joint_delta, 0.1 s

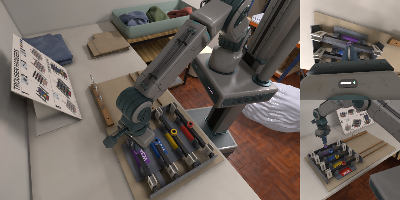R joints -42 52 -10 69 10 59 -7, 578 377 121, 0 0 -100, 61 -80 0, 4. Torso joints 521. Base. Camera 602 630 647, -16 -64 -75, -98 20 4

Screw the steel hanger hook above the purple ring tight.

R464507432500564506787496 B500500500
